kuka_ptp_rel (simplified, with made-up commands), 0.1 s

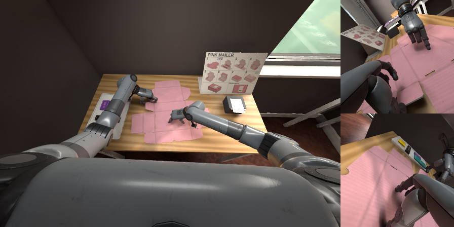R joints 26 37 -63 95 62 -40 -38, 449 -21 816, 6 2 -100, 10 99 3, 61, tips 16 -8 123, 28 94 127, 6 45 64, -13 42 57. L joints 27 17 -10 64 60 -76 -72, 576 175 852, -4 -7 -100, -24 97 -6, 35, tips 17 -10 111, 27 -80 111, 6 -44 75, -13 -40 67. Torso joints 805. Base. Head 3 61. Camera 109 4 1542, 48 2 -88, 4 -100 0

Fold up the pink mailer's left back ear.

R: GRIP(45.7)
L: PTP_REL {A1 0.10, A2 -0.52, A3 -0.41, A4 1.04, A5 -0.59, A6 -0.12, A7 1.41}
L: GRIP(31.3)
L: SET_thumb({thumb_x 0.1, thumb_y -1.0, thumb_z -1.0})
